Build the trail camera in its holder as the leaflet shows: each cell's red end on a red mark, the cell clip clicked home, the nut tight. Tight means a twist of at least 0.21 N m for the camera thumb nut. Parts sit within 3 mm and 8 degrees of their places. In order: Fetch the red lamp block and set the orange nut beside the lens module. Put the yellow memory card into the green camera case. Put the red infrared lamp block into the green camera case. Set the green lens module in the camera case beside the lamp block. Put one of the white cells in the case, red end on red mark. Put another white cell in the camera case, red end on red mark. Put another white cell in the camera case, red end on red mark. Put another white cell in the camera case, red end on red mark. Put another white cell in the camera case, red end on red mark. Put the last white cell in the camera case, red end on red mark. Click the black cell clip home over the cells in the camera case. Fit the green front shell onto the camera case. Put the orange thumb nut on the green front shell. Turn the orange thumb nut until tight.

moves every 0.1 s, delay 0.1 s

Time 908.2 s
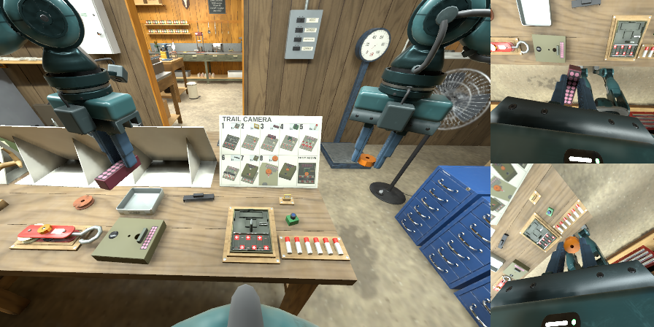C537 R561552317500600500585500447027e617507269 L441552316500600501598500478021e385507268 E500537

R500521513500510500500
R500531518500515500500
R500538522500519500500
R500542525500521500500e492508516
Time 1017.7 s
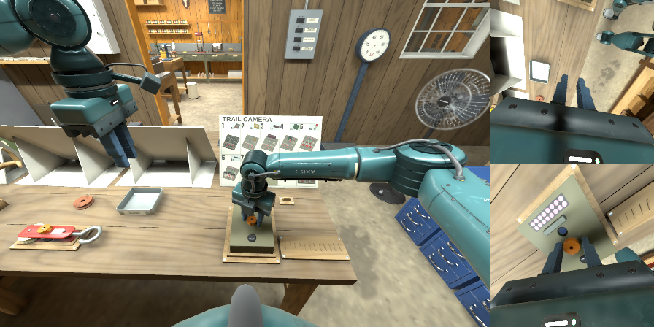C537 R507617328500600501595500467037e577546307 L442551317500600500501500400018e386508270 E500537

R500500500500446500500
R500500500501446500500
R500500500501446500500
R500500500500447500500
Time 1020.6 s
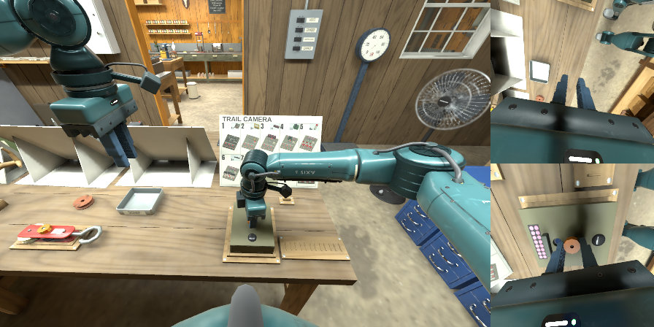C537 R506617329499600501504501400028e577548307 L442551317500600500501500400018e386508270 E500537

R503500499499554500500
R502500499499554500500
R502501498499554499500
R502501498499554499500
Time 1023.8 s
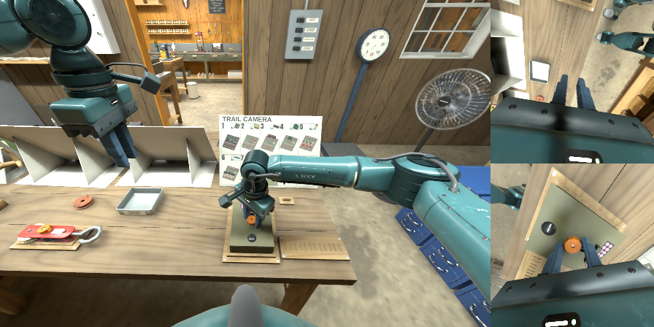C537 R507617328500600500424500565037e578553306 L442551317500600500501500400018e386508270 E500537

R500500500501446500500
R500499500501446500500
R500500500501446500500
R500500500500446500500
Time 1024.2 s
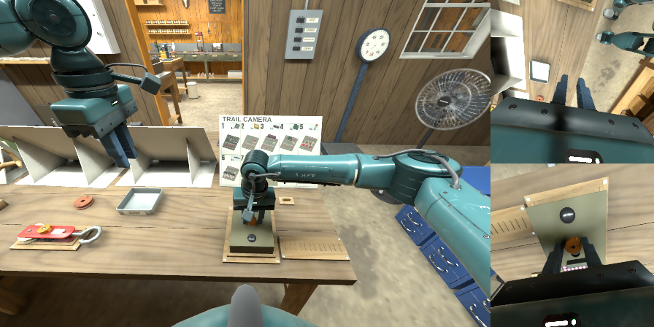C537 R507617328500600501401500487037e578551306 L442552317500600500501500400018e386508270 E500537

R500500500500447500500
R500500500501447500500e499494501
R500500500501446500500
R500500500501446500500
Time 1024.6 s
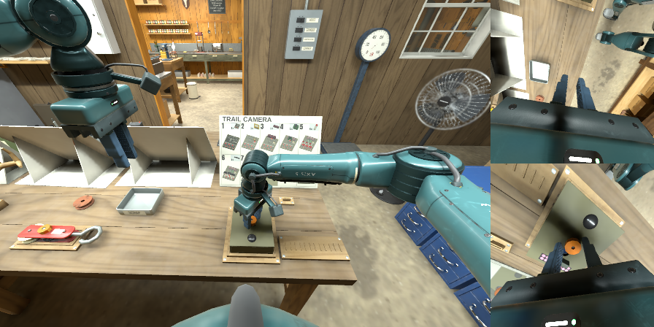C537 R507618328500600500442500419037e578549306 L442552317500600500501500400018e386508270 E500537

R500500500500446500500
R500500500500446500500
R500500500501446500500
R500500500501446500500
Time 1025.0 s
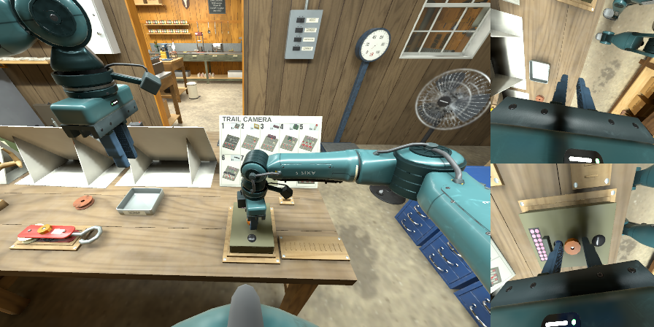C537 R507618328500600500521500402037e578548307 L442552317500600500501500400018e386508270 E500537

R500500500500447499500
R500500500500447499500
R500500500501446500500
R500500500501446501500e501496500
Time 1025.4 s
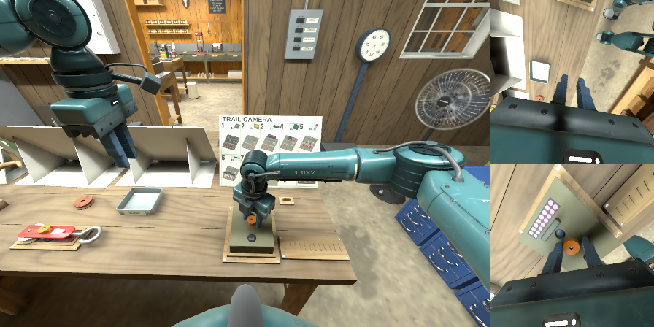C537 R507618328500600500586500449037e577547307 L442552317500600500501500400018e386508270 E500537

R500500500500446500500
R500500500500446499500
R500500500500446500500
R500500500501447500500
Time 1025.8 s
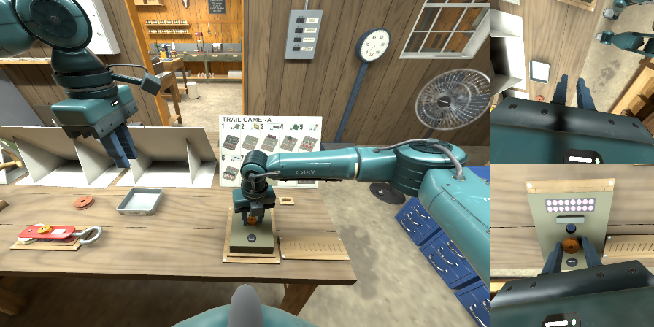C537 R507618328500600500596500529037e577546307 L442552317500600500501500400018e386508270 E500537

R500500500501447500500
R500500500500458500500
R500500500500480500500
hold
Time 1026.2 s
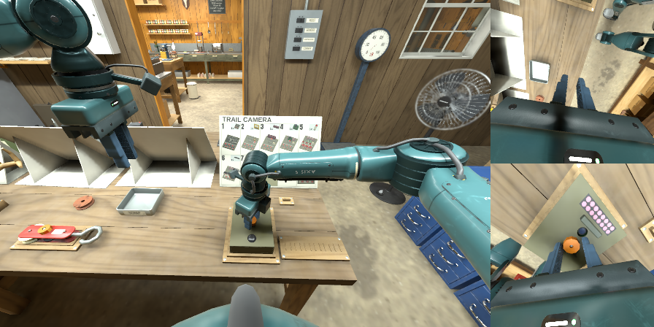C537 R507618328500600500551500586037e577546307 L442552317500600500501500400018e386508270 E500537

hold
R500500500500501500479
hold
R500500500500500500500
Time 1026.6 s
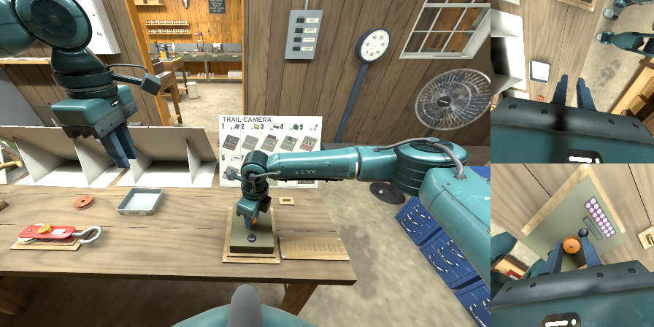C537 R507618328500600500547500588032e577546307 L442552317500600500501500400018e386508270 E500537

hold
R500500500500512500500
R500500500500534500500
R500500501500549500500e500499500
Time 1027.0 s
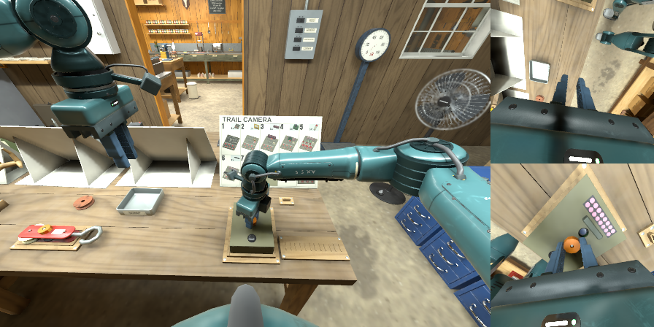C537 R507618328500600500554500584029e577546307 L442552317500600500501500400018e386508270 E500537

R500500501499553500500
R501500501499554500500
R501500500499554500500
R501500500499554500500
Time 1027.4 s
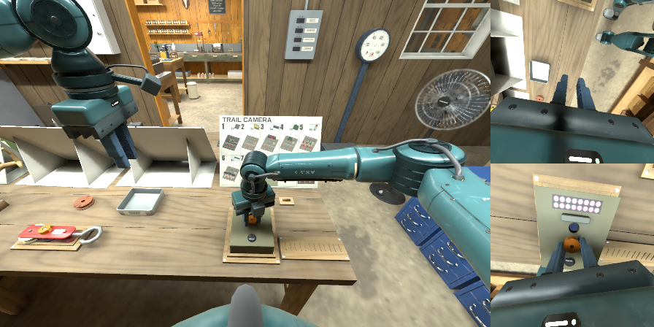C537 R507618328500600501597500522029e577546307 L442552317500600500501500400018e386508270 E500537

R502500500499554500500
R502500500499554500500
R502500500499554500500e501499500
R502500500499554500500
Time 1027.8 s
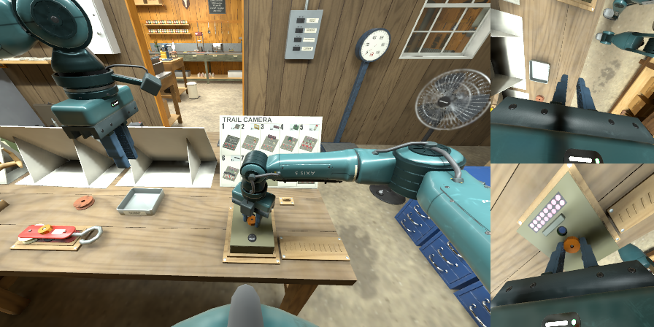C537 R507618328499600500583501444029e577548307 L442552317500600500501500400018e386508270 E500537

R503500500499554499500
R503500500499554499500
R503500499499554499500
R503501499499554499500
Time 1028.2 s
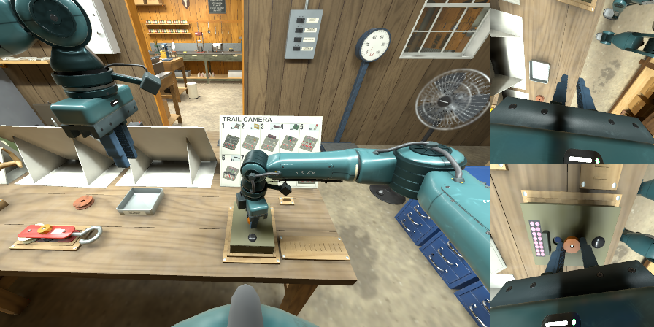C537 R507617329499600501515501401029e578548307 L442552317500600500501500400018e386508270 E500537

R502501499499554499500
R502501498499554499500
R502501498499554499500
R502501498499554500500
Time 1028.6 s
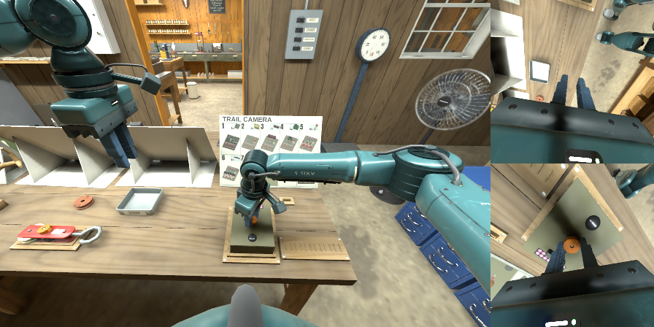C537 R507617329499600501437500422029e577549306 L442552317500600500501500400018e386508270 E500537

R502500498499554500500
R502500498499554500500
R501500498499554500500e500501500
R501500498499554500500
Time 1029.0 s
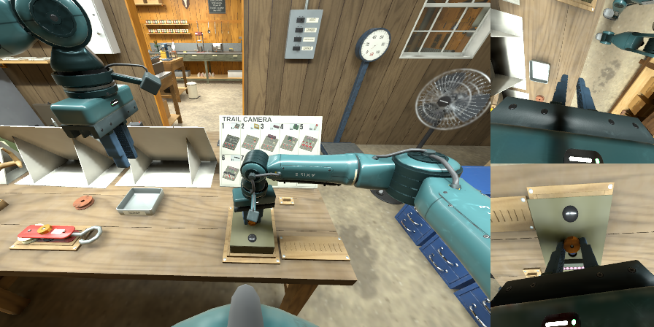C537 R507618329499600501400499494029e578551306 L442552317500600500501500400018e386508270 E500537

R501500498499553500500
R500500498499553500500
R500500498499554500500
R500500499499554500500
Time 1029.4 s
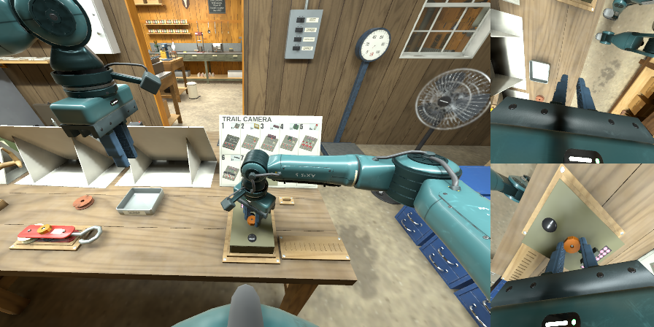C537 R507617329500600500428500569029e578552306 L442551317500600500501500400018e386508270 E500537

R500500499499554500500
R500500499500541500500
R500499500500519501500
R500499500500505501500
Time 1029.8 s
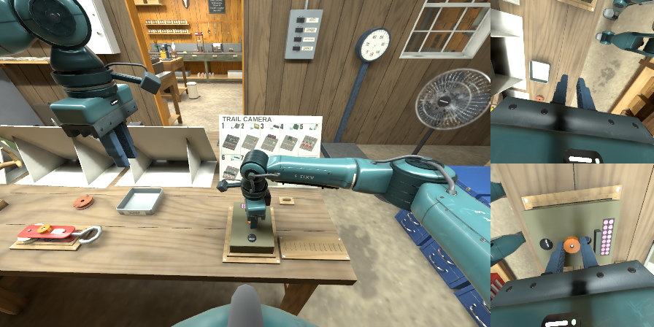C537 R507618328501600500494500600029e578555306 L442551317500600500501500400018e386508270 E500537

hold
hold
hold
R500499500501500500510
R500499500501500500508
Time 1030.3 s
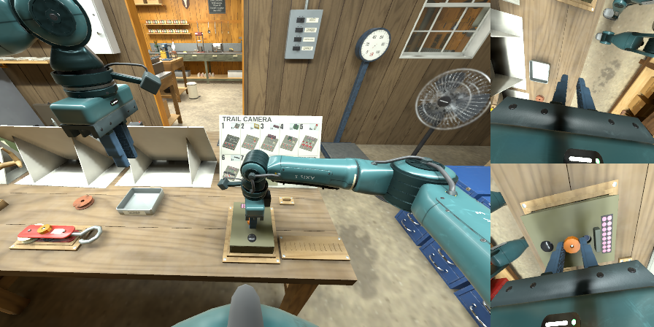C537 R507618328500600500499500600029e578555306 L442551317500600500501500400018e386508270 E500537

hold
hold
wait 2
R500501500500488500500
R500501500500466500500
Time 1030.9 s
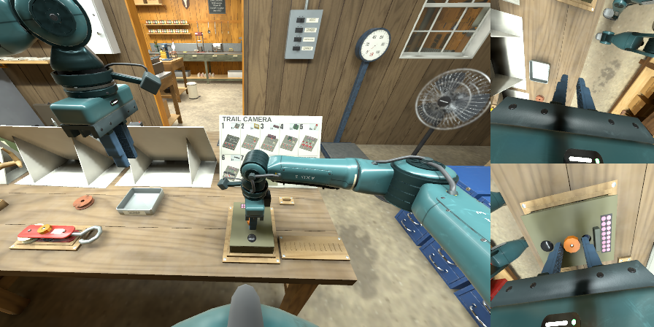C537 R507617328500600501499499600037e578555306 L442551317500600500501500400018e386508270 E500537

R500500500500451500500
R500499500500447500500e501492501
R500500500501446500500
R500500500501446500500
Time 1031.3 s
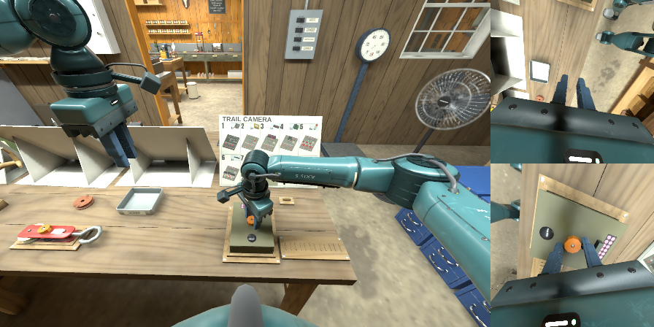C537 R507617328500600500439500579037e578553306 L442551317500600500501500400018e386508270 E500537

R500500500501446500500
R500500500501447500500
R500500500500447500500
R500500500500446500500
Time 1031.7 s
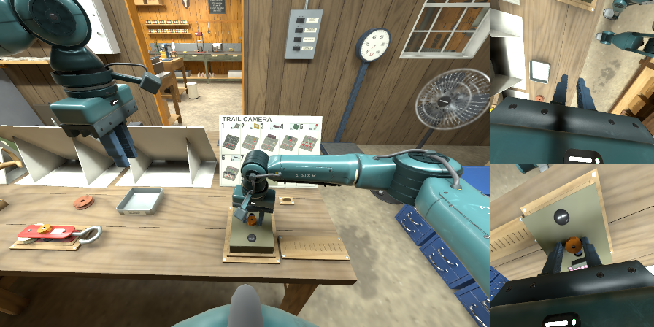C537 R507618328500600501400500508037e578551306 L442551317500600500501500400018e386508270 E500537

R500500500501446500500
R500500500501446500500
R500500500501447500500e499493501
R500500500500447500500
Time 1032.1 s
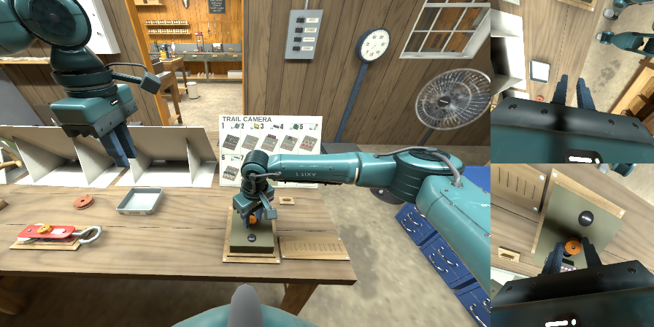C537 R507618328500600501426500432037e578550306 L442551317500600500501500400018e386508270 E500537

R500499500500446500500
R500500500501446500500
R500500500501446500500
R500500500500447500500
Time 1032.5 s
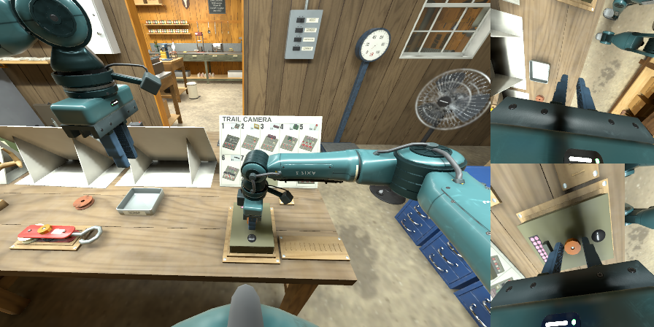C537 R507618328500600500500500400037e578548307 L442552317500600500501500400018e386508270 E500537

R500500500500447500500
R500500500501446500500
R500500500501446500500
R500500500501447500500
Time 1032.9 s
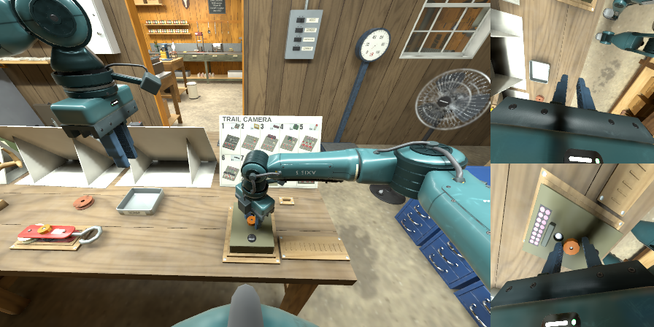C537 R507618328500600500573500432037e578547307 L442552317500600500501500400018e386508270 E500537

R499500500501447500500
R500500500500446500500
R500500500500446499500
R500500500501446499500e498493501
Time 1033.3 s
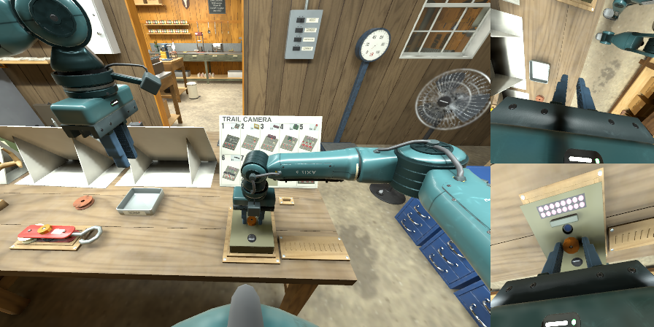C537 R507618328499600500600501507037e577547307 L442552317500600500501500400018e386508270 E500537

R500500500501459500500
R500500500500481500500
hold
R500500500
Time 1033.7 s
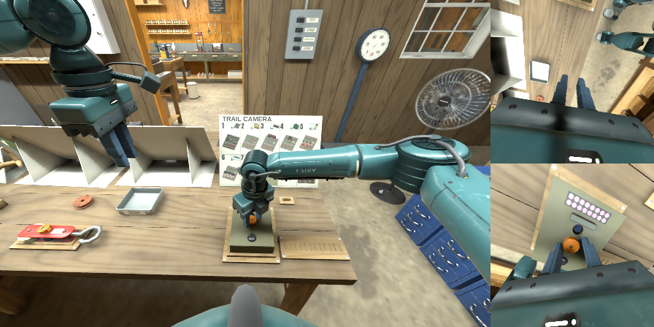C537 R507617328500600501579500561037e577545307 L442551317500600500501500400018e386508270 E500537

R500500500500500500479
hold
hold
hold
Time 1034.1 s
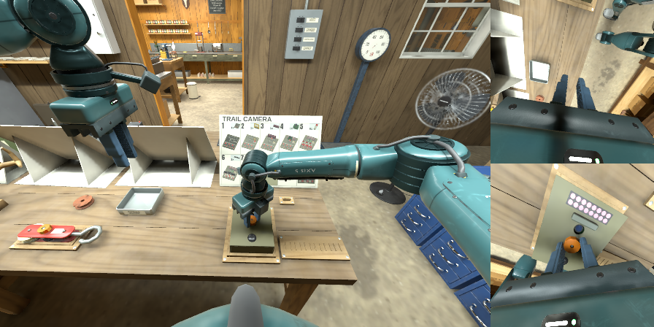C537 R507617328500600500579500561029e577545307 L442551317500600500501500400018e386508270 E500537

hold
hold
R501500501500512500500
R501500501500534500500
R501500501499549500500
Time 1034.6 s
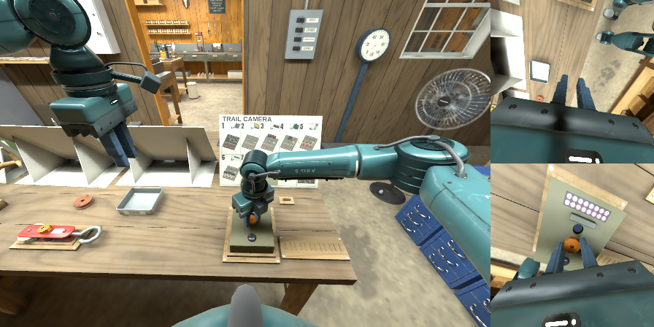C537 R507617328500600500587500549029e577545307 L442551317500600500501500400018e386508270 E500537

R502500501499554500500
R502500501500555500500
R502500501500554500500
R502500501499554500500
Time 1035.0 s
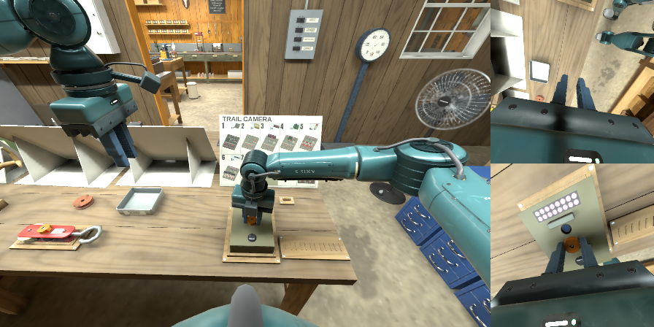C537 R507617328500600501596501472029e577546307 L442551317500600500501500400018e386508270 E500537

R502500501499555500500
R502500501499555499500
R503500501499554499500
R503500500499554499500
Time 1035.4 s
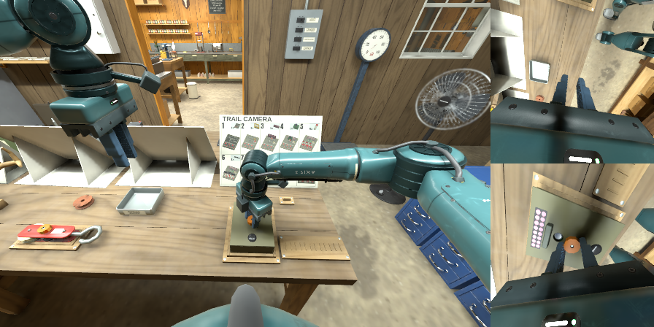C537 R507617328499600500545501411029e577547307 L442551317500600500501500400018e386508270 E500537

R503500500499554499500
R503500500499549499500
R503500500499540499500
R503501499499533499500e500498500
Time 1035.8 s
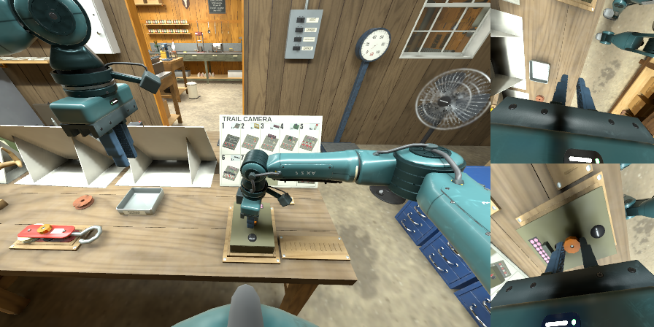C537 R507617328499600501472500404029e578549307 L442551317500600500501500400018e386508270 E500537

R502500499500531499500
R501500500500531500500
R501499500499531500500
R501500500499531500500
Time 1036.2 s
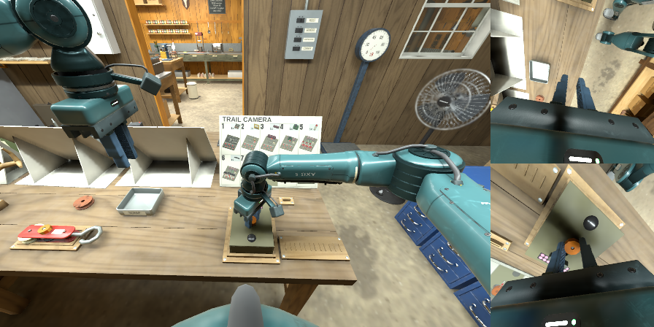C537 R507618328500600501432500427027e578549307 L442552317500600500501500400018e386508270 E500537

R501500501499531500500
R501500501500531500500
R501500501500531500500
R502500501500532500500
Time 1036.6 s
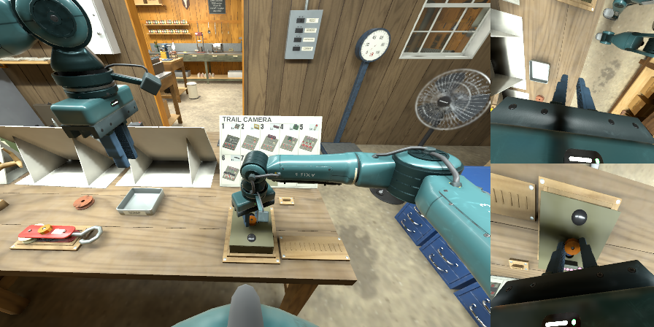C537 R507618328500600501407500463027e578550307 L442552317500600500501500400018e386508270 E500537

R502500502500533500500
R502500502499532500500
R502500502499532500500
R502500502500532499500
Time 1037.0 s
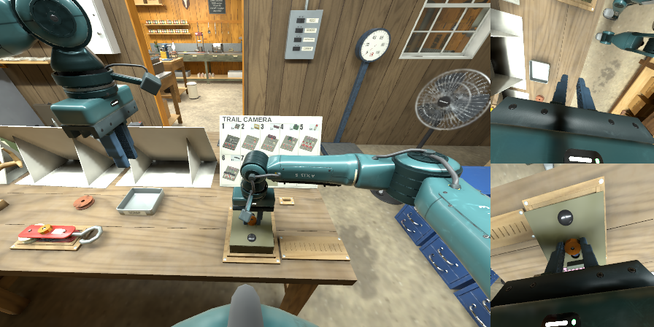C537 R507618328499600500400499509030e578551306 L442552317500600500501500400018e386508270 E500537

R502500501500532499500
R502500501500524500500
R502500501500511500500
hold
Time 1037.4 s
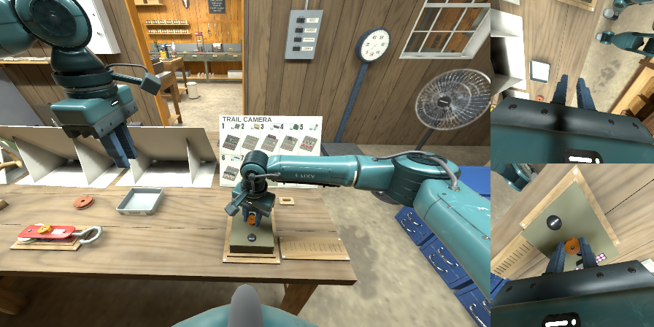C537 R507618328499600500411499545028e578552306 L442552317500600500501500400018e386508270 E500537

hold
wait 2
R503500500500514499500
R503500500500526499500
R503501500499530500500
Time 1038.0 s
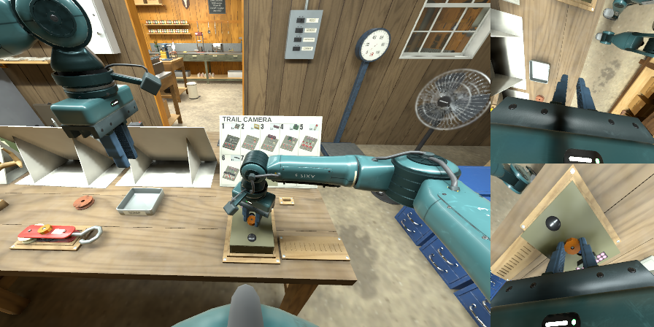C537 R507618328499600501415499552029e578553306 L442552317500600500501500400018e386508270 E500537

R502501500499530500500
R503501500499530499500e501499500
R502500499499530499500
R501500499499529500500
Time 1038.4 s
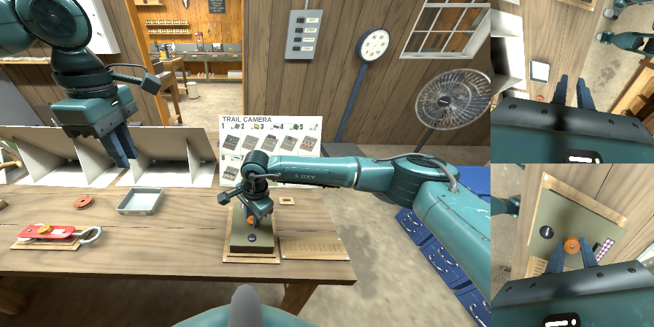C537 R507618328499600501445499583029e578553306 L442552317500600500501500400018e386508270 E500537

R501500499500527500500
R501500499500517500500
hold
hold
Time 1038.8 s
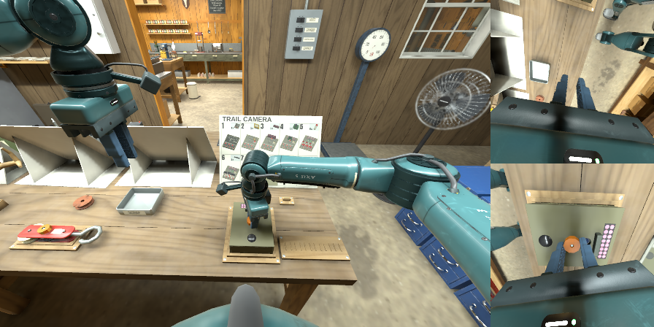C537 R507618328500600501477499597028e578554306 L442551317500600500501500400018e386508270 E500537

hold
hold
R501500499499502500510
hold
R500500500500501500500
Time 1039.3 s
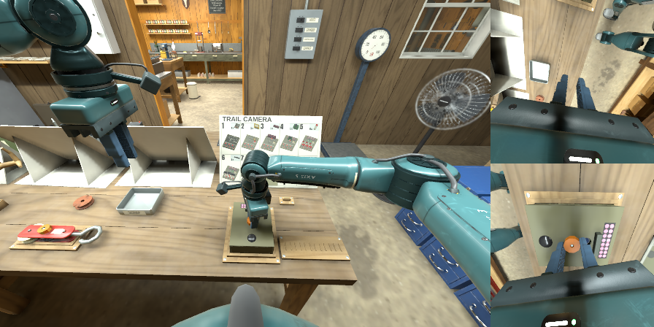C537 R507618328500600500478500598032e578554306 L442551317500600500501500400018e386508270 E500537

hold
R499497500
R500492500
R500483500
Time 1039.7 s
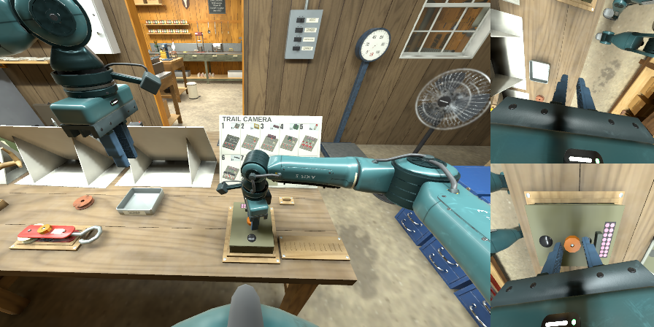C537 R507617328500600500479500598038e578554306 L442551317500600500501500400018e386508270 E500537

R500473500
R503463499
R507456497
R516455493
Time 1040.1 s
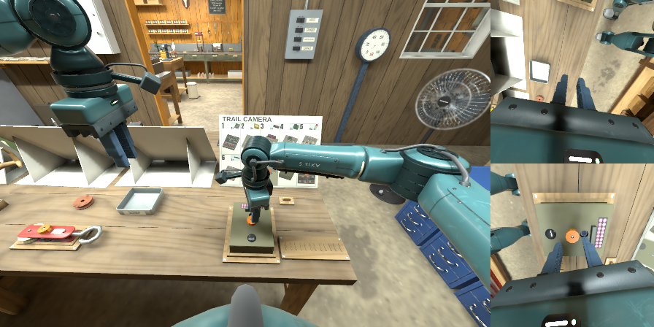C537 R508606328500600501479499598038e580548306 L442551317500600500501500400018e386508270 E500537

R528460489
R537467486
R542474483
R541479483
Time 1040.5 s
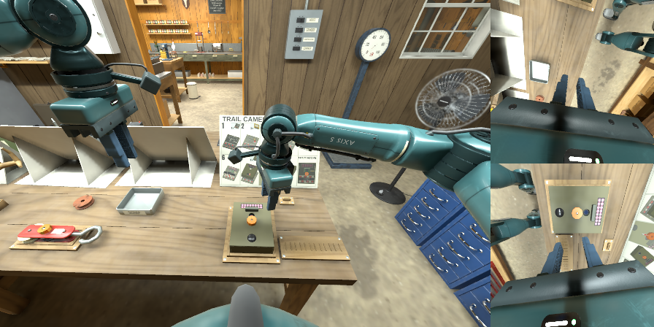C537 R519588324499600501479499598038e591540302 L442551317500600500501500400018e386508270 E500537

R536483486
R527488490
R517492493
R509495496
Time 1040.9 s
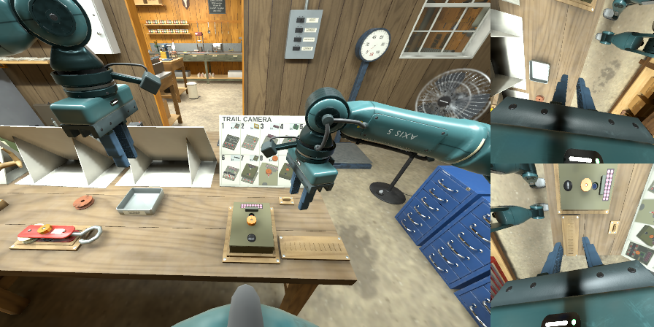C537 R534580318499600501479499598038e605537294 L442551317500600500501500400018e385508270 E500537

hold
R501500500
hold
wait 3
R500501501
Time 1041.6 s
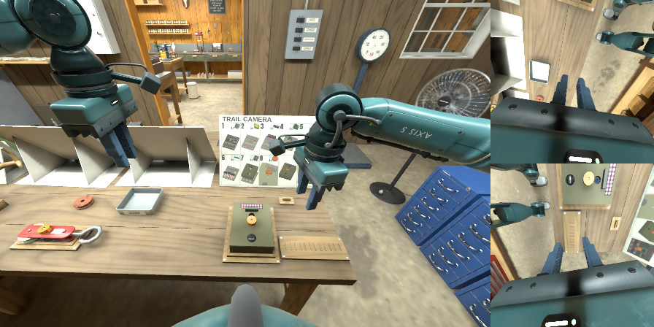C537 R537579317500600500479500598038e607536292 L442551317500600500501500400018e386508270 E500537

hold
R500501500
hold
hold
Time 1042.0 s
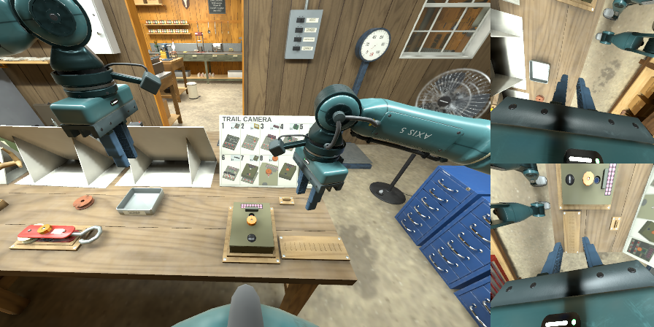C537 R537579317500600500479500598038e607537292 L442551317500600500501500400018e386508270 E500537

hold
hold
hold
hold
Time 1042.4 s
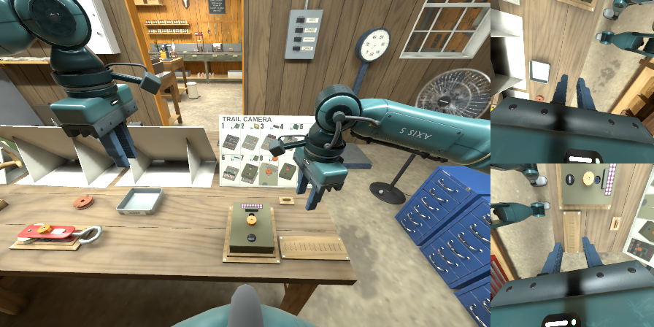C537 R537579317500600500479500598038e607537292 L442551317500600500501500400018e386508270 E500537

hold
